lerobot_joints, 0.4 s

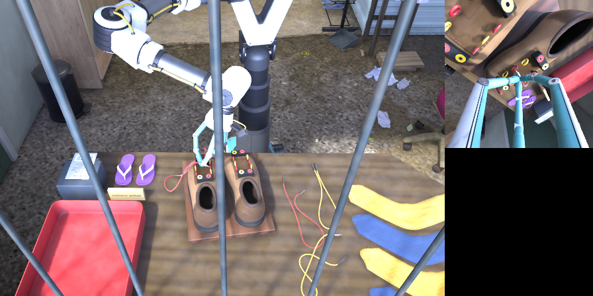R joints 97 48 -109 109 -106 91 -48, 475 -270 922, 9 -36 -93, 32 -87 37, 1, tips 0 -5 198, 8 5 198, -5 2 198. Torso joints 397. Base. Camera 1298 -305 1835, -69 8 -72, 14 99 -2
{"j1.pos": 96.9, "j2.pos": 48.2, "j3.pos": -109.1, "j4.pos": 108.5, "j5.pos": -106.2, "j6.pos": 91.1, "j7.pos": -47.9, "grip.pos": 1, "thumb_x.pos": 0.0, "thumb_y.pos": -5.3, "thumb_z.pos": 198.4, "index_x.pos": 7.9, "index_y.pos": 4.9, "index_z.pos": 198.3, "middle_x.pos": -5.5, "middle_y.pos": 2.5, "middle_z.pos": 198.5, "t1.pos": 397.1, "forward.pos": 0.0, "left.pos": 0.0, "turn_left.pos": 0.0}

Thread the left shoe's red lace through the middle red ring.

{"j1.pos": 96.7, "j2.pos": 50.9, "j3.pos": -108.8, "j4.pos": 111.1, "j5.pos": -108.0, "j6.pos": 86.7, "j7.pos": -54.0, "grip.pos": 0, "thumb_x.pos": 0.0, "thumb_y.pos": -0.3, "thumb_z.pos": 196.6, "index_x.pos": 0.7, "index_y.pos": 0.5, "index_z.pos": 195.5, "middle_x.pos": 1.7, "middle_y.pos": -0.8, "middle_z.pos": 195.3, "t1.pos": 397.1, "forward.pos": 0.0, "left.pos": 0.1, "turn_left.pos": 0.0}
